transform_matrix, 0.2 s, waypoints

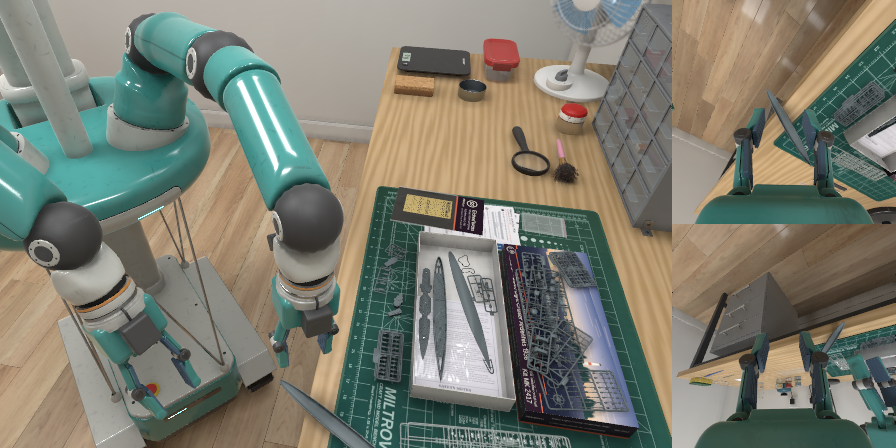R 627 -29 843, 41 13 -90, -29 96 0, 40. L 666 140 841, -1 -7 -100, 20 98 -7, 49. Camera 978 -24 1402, -60 41 -69, 57 82 0
right matrix: -0.862 -0.292 0.413 0.627 -0.263 0.956 0.129 -0.029 -0.433 0.002 -0.901 0.843; gripper: 0.040
left matrix: -0.981 0.195 -0.011 0.666 0.196 0.978 -0.067 0.140 -0.003 -0.068 -0.998 0.841; gripper: 0.049

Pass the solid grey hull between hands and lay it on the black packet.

right matrix: -0.862 -0.292 0.414 0.630 -0.263 0.956 0.129 -0.020 -0.433 0.002 -0.901 0.842
left matrix: -0.881 0.473 -0.009 0.665 0.473 0.879 -0.058 0.155 -0.020 -0.055 -0.998 0.847; gripper: 0.052
